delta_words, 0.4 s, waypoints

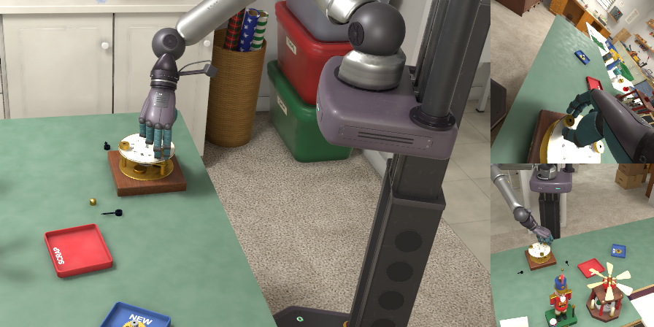R -93 880 1411, 0 100 1, -6 1 -100, 27, tips 15 26 125, 24 68 125, 6 67 125, -10 40 66, -22 39 60. Base. Camera 977, 6 54 84, 99 -11 0

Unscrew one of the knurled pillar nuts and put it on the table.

R right 2 near 2 cw 33 tipleft 1 close 25t499507500i500492500m500491500r500500499l500500500
